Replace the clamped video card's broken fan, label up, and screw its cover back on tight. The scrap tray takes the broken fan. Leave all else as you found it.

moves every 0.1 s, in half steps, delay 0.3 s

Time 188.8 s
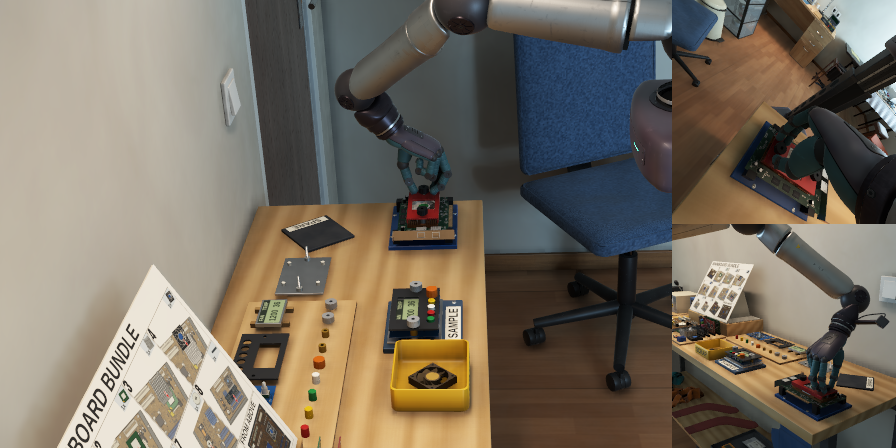C526 R522713723500600499600500506025t515527624i523567626m506567625r490542558l478541552e540610665

R502496499500342498500r500500502
R502496499502342499500r500500502l500500502
R500498498502342500500r500500502
R500498498500342500500r500500502l500500502
R501498496500342502500e504492536
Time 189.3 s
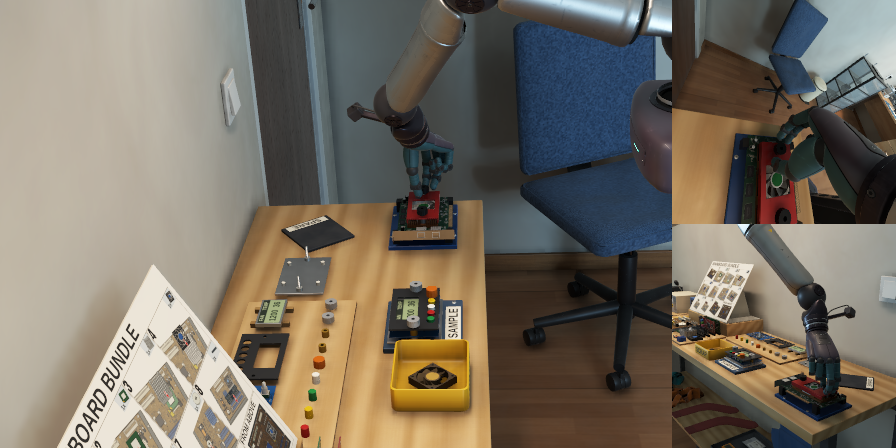C526 R523713723500600499543501590029t515525624i523569626m506569625r490541563l478540557e541596646

R502498499500342502500r500499501l501500501
R505500497500342502500e497524580
R505500497498342501500e499534597
R505500497498342501500
R504498499498342501500e504552602
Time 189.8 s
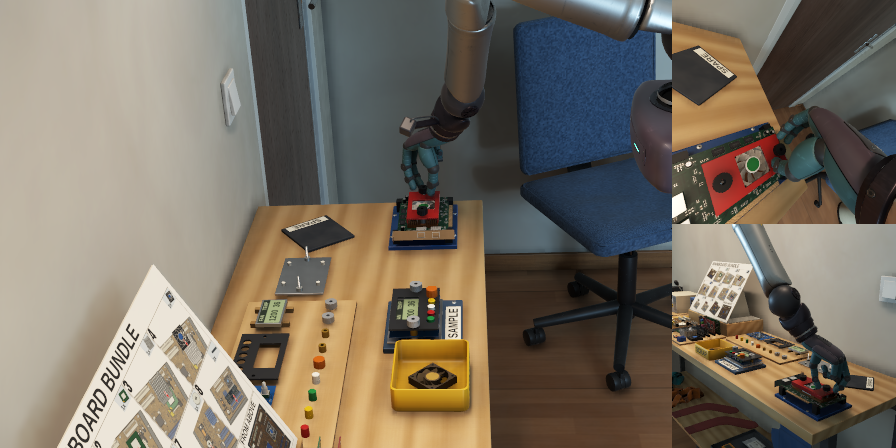C526 R522712723501600500437500578029t515525624i523569626m506569625r490540566l478540559e543591648

R508498500498342501500
R508500502498342501500
R508500502498342500500
R508500502498344500500
R506498501498344500500
